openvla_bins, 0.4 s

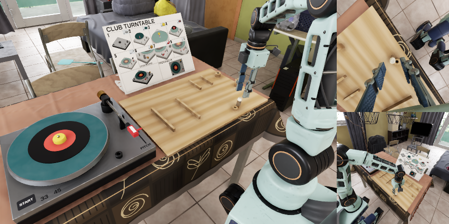R 309 -94 883, -2 77 64, 27 62 -74, 42. Base. Camera 583, 2 -78 -63

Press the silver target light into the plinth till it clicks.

127 143 141 128 128 128 77 128 128 128
